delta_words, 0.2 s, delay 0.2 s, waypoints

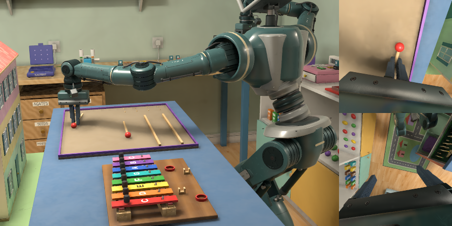R 358 277 2151, 0 100 0, -74 0 -67, 110. L -368 483 1662, 0 100 1, -100 0 -1, 7. Base. Camera 505, 0 26 96, 100 2 0

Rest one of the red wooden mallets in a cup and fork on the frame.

L right 3 up 65 near 8 close 7 B500500500
